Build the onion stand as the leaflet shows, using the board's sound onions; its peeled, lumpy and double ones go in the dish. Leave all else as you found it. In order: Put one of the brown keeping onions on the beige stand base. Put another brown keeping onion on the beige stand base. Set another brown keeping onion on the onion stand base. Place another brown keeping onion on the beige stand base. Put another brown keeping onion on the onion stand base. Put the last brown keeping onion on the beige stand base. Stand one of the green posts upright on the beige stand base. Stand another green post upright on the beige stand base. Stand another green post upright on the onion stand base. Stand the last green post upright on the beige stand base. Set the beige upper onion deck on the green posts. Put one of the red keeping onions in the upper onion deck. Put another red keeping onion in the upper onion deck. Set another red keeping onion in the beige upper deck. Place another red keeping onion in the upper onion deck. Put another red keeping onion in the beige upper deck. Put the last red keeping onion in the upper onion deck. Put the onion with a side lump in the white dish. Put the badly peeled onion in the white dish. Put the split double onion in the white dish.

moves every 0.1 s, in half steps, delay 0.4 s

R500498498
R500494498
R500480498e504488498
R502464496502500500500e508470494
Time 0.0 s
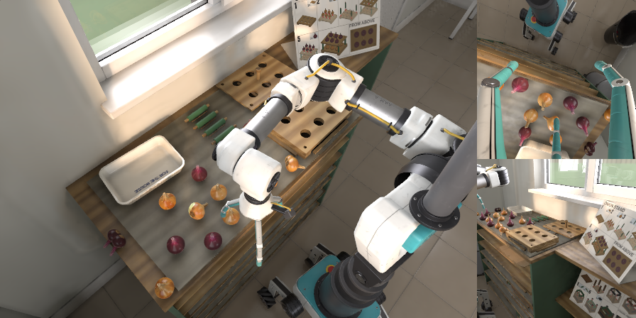C556 R509712338500600500418500442175t500404700i583548700m417548700e554647415

R502446496e512454493
R502434496e514444493
R500432498e514444495
R500436500e514446497
R500442498e512448497
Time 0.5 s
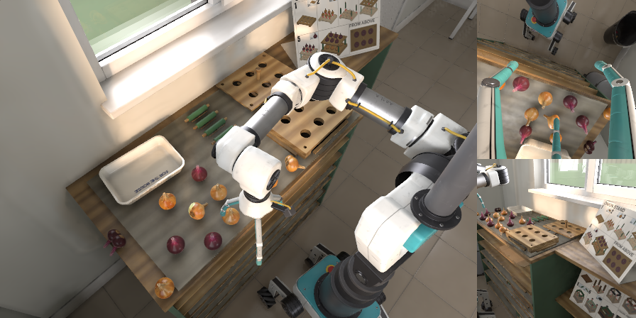C556 R509707338500600500418500442175t500404700i583548700m417548700e555642413

R500450498e512452497
R500450498e510454496
R500452498e508454500
R500460498e506464500
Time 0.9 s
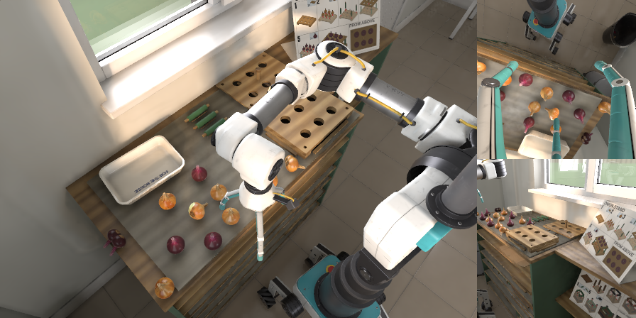C556 R509697338500600501418500442175t500404700i583548700m417548700e557632412

R500478498498500500500e506478502
Re504492504
hold
hold
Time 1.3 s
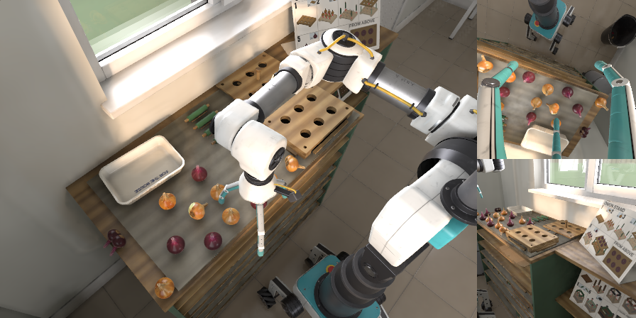C556 R509689338500600500418500442175t500404700i583548700m417548700e558624411

hold
hold
B500502503
B501509514
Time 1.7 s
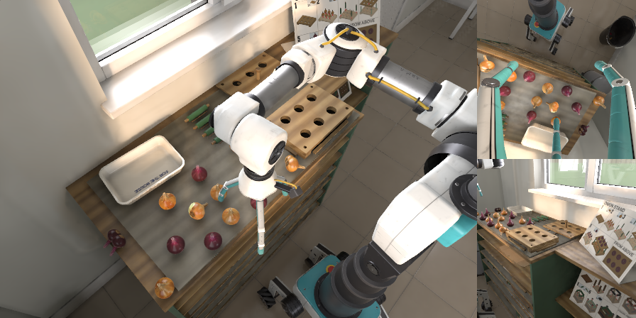C556 R509687338500600499418500442175t500404700i583548700m417548700e559623412

B503519531
B504530548
B505538560
R490502490 B505543567
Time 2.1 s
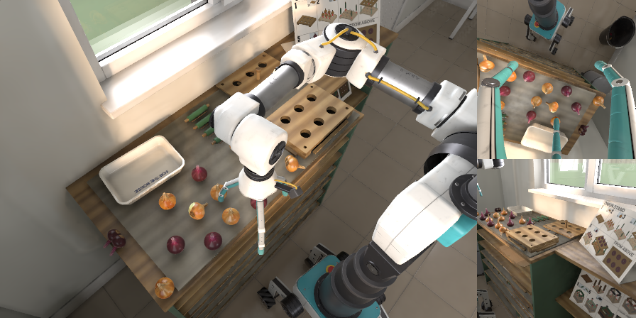C556 R509687337500600499419499441175t500404700i583548700m417548700e556623410

R496500492502500500500 B505543569
R502498498 B504540566
B504534558
B503526545
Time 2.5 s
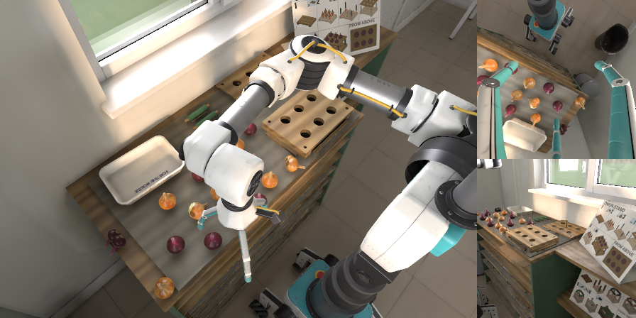C556 R493687314500600499430500429175t500404700i583548700m417548700e528623393

B502516528
hold
hold
hold
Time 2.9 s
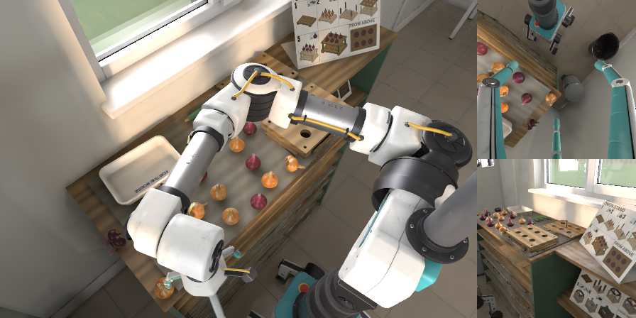C556 R482687288500600500443500418175t500404700i583548700m417548700e504623375

hold
hold
hold
hold
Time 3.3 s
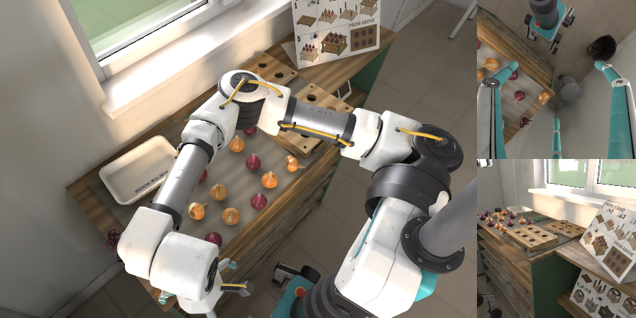C556 R483687287500600500444499417175t500404700i583548700m417548700e503623374

hold
hold
hold
R503498514t500504500i497498500m503498500
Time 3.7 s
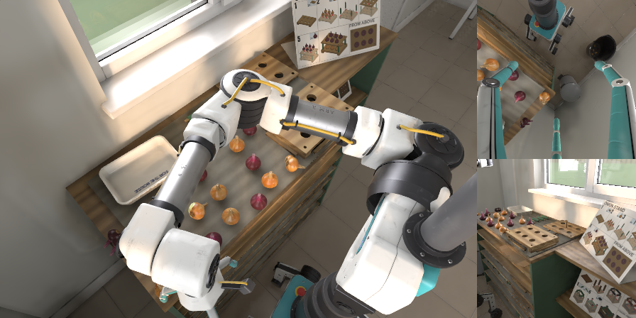C556 R482687286500600500444500417175t500404700i583548700m417548700e502623372

R504500532500502500500t500509500i492495500m508495500
R509500563500506500500t500512500i490494500m510494500
R512500589500510500500t500511500i490495500m510495500
R517500613500518500500t500511500i490495500m510495500
R518500627500526500500t500511500i490495500m510495500
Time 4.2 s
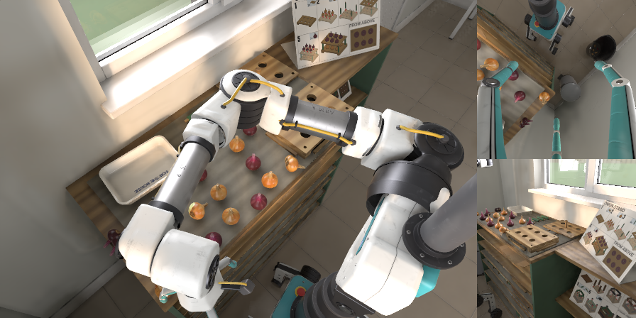C556 R482687287500600500444500417174t500406700i581547700m419547700e503623375

R517502635500534500500t500511500i491494500m509494500
R517502635502540498500t500511500i491494500m509494500
R518500627502544498500t500511500i491494500m509494500
R516500619502548498500t500511500i490495500m510495500
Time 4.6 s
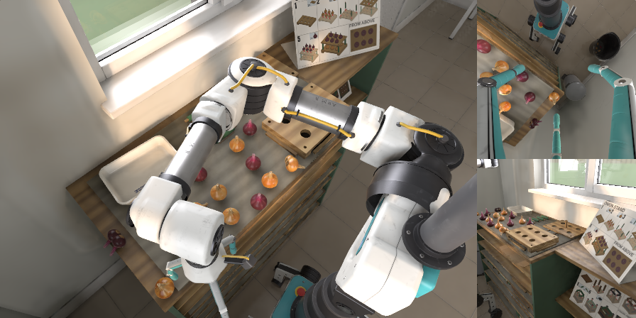C556 R484687303499600499438499421143t500422700i567539700m433539700e510624391

R515500611500548500500t500511500i490495500m510495500
R513502605500548500500t500511500i490494500m510494500
R511500601502548498500t500511500i490494500m510494500
R511500597502548498500t500501500i499499500m501499500
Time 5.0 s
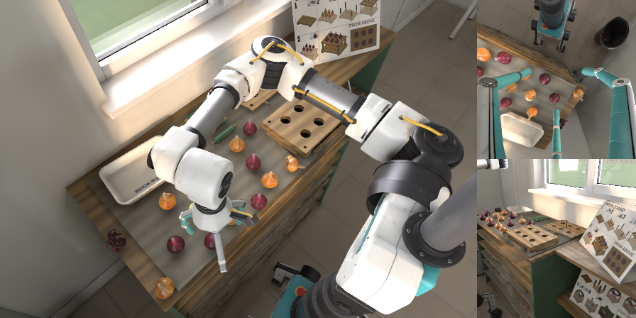C556 R487688327500600500421499438115t500437700i556532700m444532700e523626410

R511500595502548498500t500510499i488493499m512493499e577500556
R511500595502548500500t500502500i498499500m502499500e581500554
R513500597502548500500t500501500e580502548
R511500597500548500500t500499500i502501500m498501500e582502544
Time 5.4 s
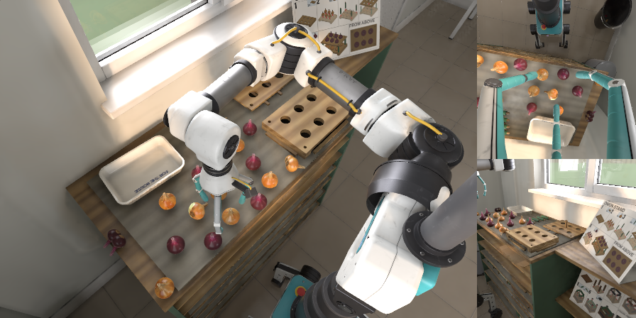C556 R489688346500600499407499464087t500451700i543525700m457525700e536627422

R513502599500548500500e582504540
R511500601500548500500e580508536
R513500605502546500500e579510532
R513500611502546500500e583510530
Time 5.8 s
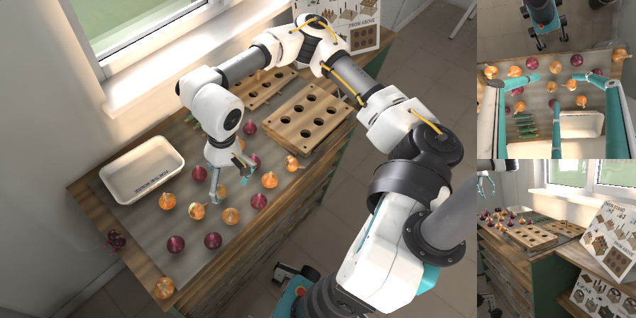C556 R491689363500600500400500492081t500453700i540523700m460523700e549628431

R514500619502546500500e583508526
R516500625500546500500e581508522
R518502631500542500500e577508518
R516502633502536500500e575508516
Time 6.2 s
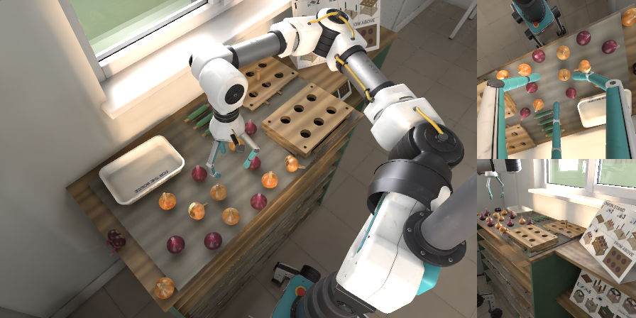C556 R492689382500600499402500521079t500454699i540523699m460523699e563629437

R516500625502526500500e564508511
R515498611502518500500e546502506
R510496587502510500500e532500504
R507498560
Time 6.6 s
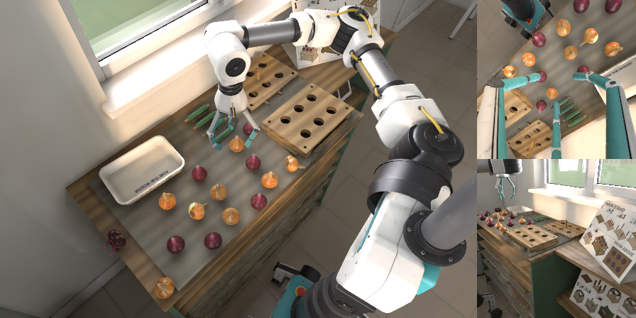C556 R495690404500600499411500546079t500454699i540523699m460523699e577630440

R504500532502502500500
hold
hold
hold
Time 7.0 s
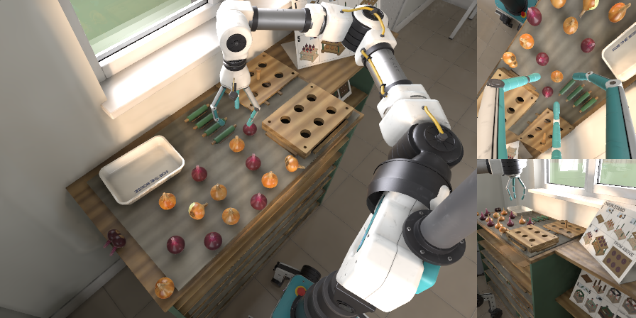C556 R497690423500600499417500555079t500454699i540523699m460523699e583630441

hold
hold
R500496494
R500496492
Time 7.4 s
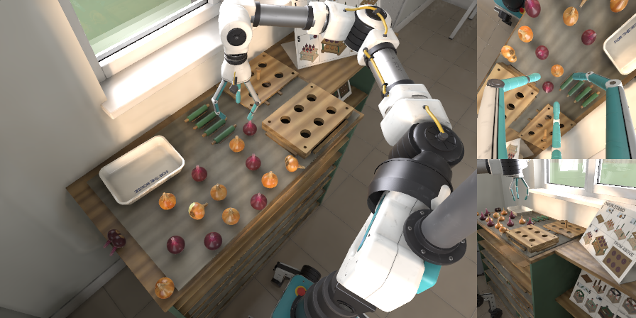C556 R497690426500600500417500556079t500454699i540523699m460523699e584630441

hold
R500496494
hold
hold
R500506498
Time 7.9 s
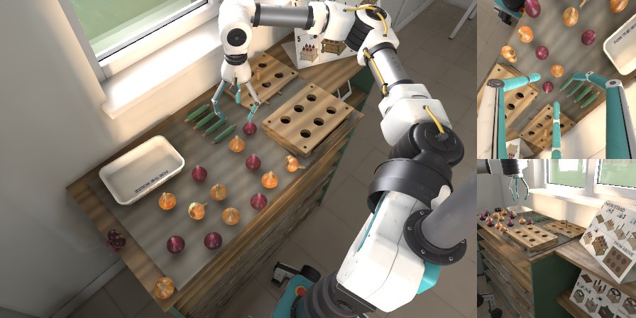C556 R497690426500600500417500556079t500454699i540523699m460523699e584630441

R500518498500502500500
R500540500500506500500
R498560500500510500500
R498584502500516500500
R498598502500522500500
R500596502500522500500
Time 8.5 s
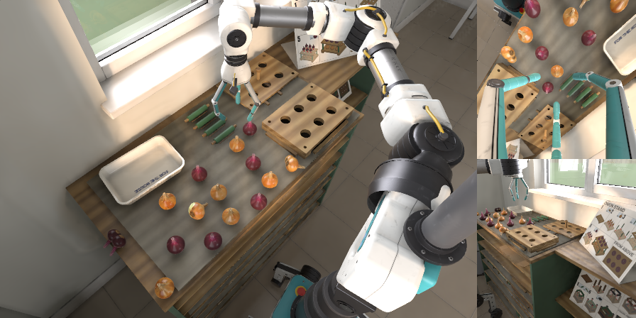C556 R497692426500600500417500556079t500454699i540523699m460523699e584631442

R500584502500518500500
R500560500
R500540498502506500500
R500518498
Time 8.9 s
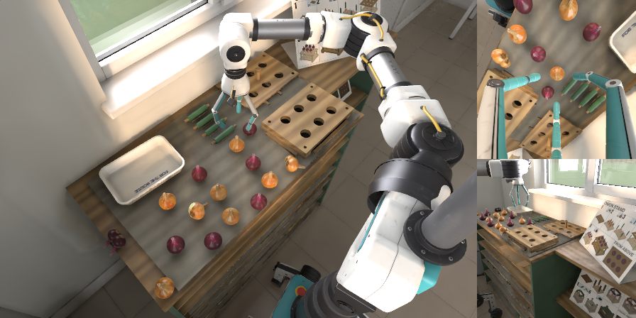C556 R497707426500600500424500564079t500454699i540523699m460523699e584638442

hold
R500500498
hold
hold
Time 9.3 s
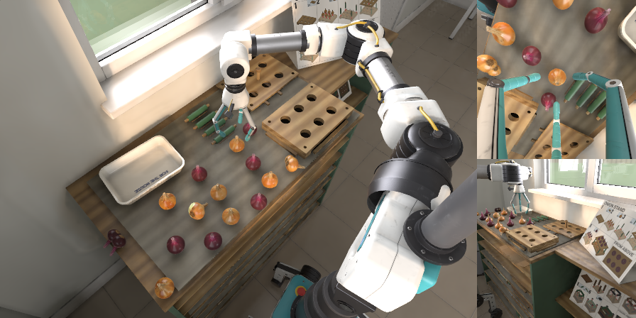C556 R497717427500600500428500569079t500454699i540523699m460523699e584641442

R500506496t500503500i498499500m502499500
R500516498t500505500i496498500m504498500
R500538498t500505500
R498556498t500501500i499500500m501500500
R500570498t500508499i490494499m510494499
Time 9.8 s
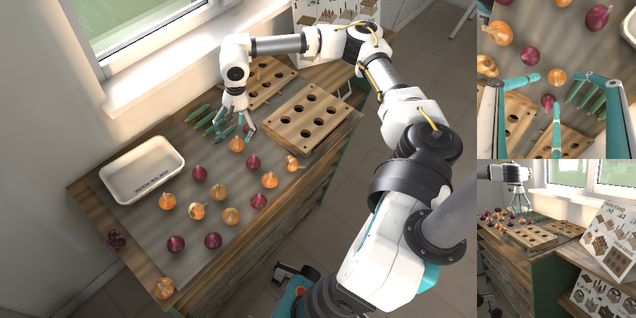C556 R497718427500600500428500570079t500454699i540523699m460523699e584641442

R500570498t500501500i498499500m502499500e500522498
R500554498500500502500t500506499i493495499m507495499
R500536496t500497501i503502501m497502501
R500518496
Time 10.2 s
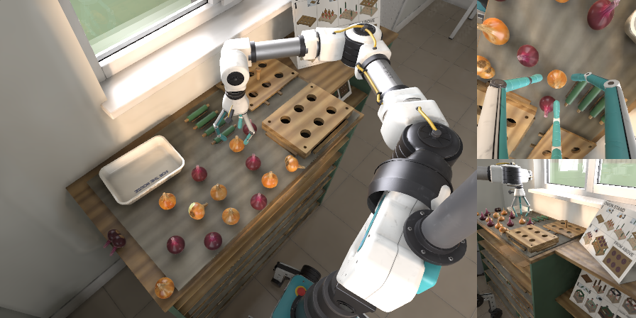C556 R497725427501600500428500570071t500459699i536521699m464521699e583645441

hold
hold
hold
Rt500503500i497498500m503498500
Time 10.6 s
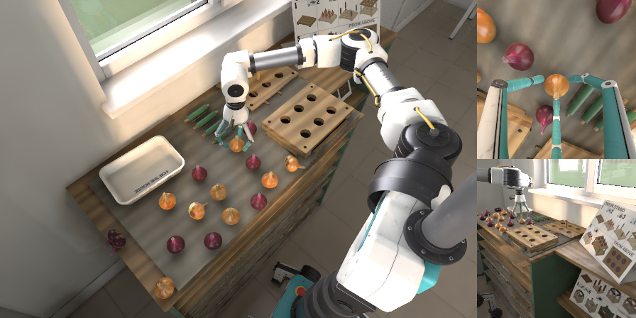C556 R496735427500600500428500570061t500463699i532518699m468518699e583647441

Rt500509500i492495500m508495500
Rt500512500i489493500m511493500
Rt500513500i489493500m501499500
Rt500503499i495497498m505497498
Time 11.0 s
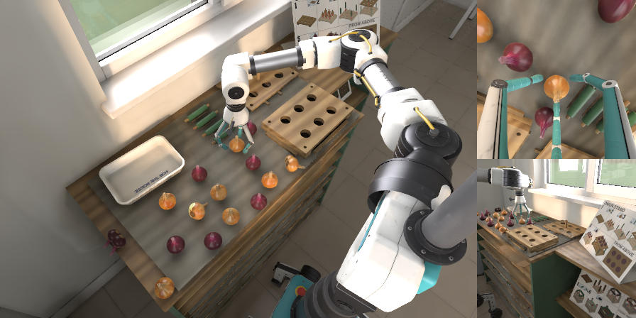C556 R496736427500600500428500569065t500461700i533519700m467519700e583647441

Rt500508497i488493496m513493496
Rt500513495i482488493m522487493
Rt500515496i480488494m522488494
R500494496m521489494
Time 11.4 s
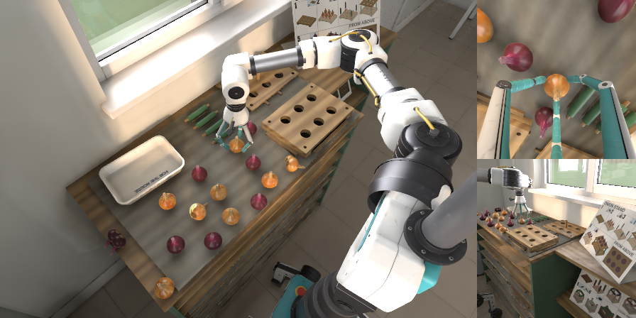C556 R496735427500600500428500569052t500469701i527517701m470517701e583647441

R500484498i481488494
R502468498
R508442504500502500500
R520420509500504500500
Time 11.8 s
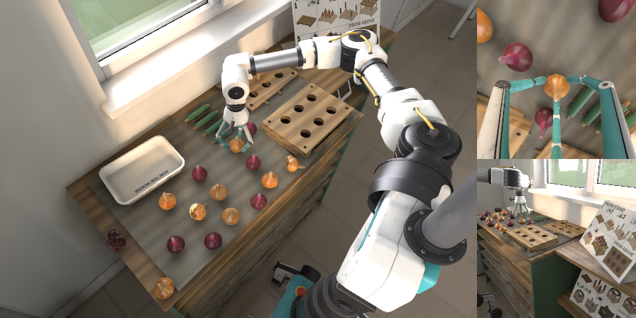C556 R496736427500600500428500570050t500469699i527516700m472516699e583647441

R539406526500512500500
R560408539500520500500
R581424554500528500500
R593442563500536498500
